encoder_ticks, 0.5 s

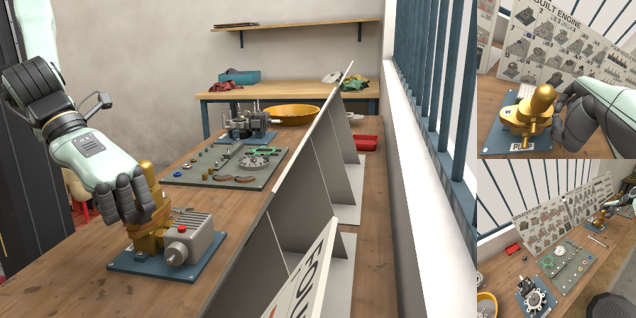R joints 48 28 87 21 -82 -18, 587 -414 82, 8 12 -99, 91 -41 2, 2, tips 20 40 129, 26 68 132, 8 54 76, -14 52 68. Torso joints 639. Base. Camera 936 -872 363, -32 89 -32, 95 31 -7
2594,2367,3039,2287,1119,1848,2,20,40,129,26,68,132,8,54,76,-14,52,68,639,0,0,2048

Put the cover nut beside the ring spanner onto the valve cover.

2605,2389,3038,2315,1082,1811,11,22,35,129,24,77,131,8,52,86,-14,50,76,640,0,0,2048
